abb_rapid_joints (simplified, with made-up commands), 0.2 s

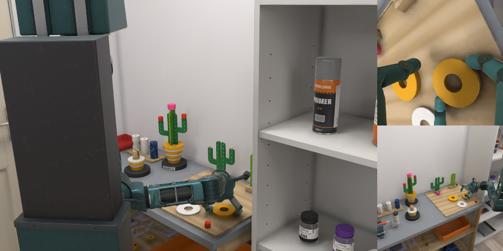R joints 73 -1 93 74 -64 99, 356 -315 39, 59 -11 -80, -79 14 -60, 76, tips 0 -40 151, 43 25 152, -43 25 152. Torso joints 713. Base. Camera -955 -389 724, 94 14 -30, 13 -99 -3
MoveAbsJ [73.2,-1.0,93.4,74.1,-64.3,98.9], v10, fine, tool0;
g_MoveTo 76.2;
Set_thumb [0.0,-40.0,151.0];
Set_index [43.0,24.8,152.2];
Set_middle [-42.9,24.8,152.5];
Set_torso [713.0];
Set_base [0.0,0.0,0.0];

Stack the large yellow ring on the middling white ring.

MoveAbsJ [73.1,-1.0,93.6,74.0,-64.3,99.2], v10, fine, tool0;
g_MoveTo 63.6;
Set_thumb [0.0,-46.2,152.3];
Set_index [40.1,22.9,152.2];
Set_middle [-40.0,22.8,152.5];
Set_base [0.2,0.0,0.0];
